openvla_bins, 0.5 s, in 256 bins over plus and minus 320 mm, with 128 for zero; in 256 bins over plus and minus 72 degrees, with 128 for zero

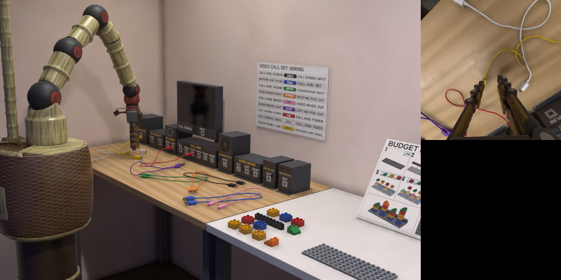R -379 25 2597, 2 97 22, -5 -22 97, 33. Base. Camera 1451, 0 -98 -21

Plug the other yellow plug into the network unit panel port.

130 129 125 128 141 131 57 128 128 128
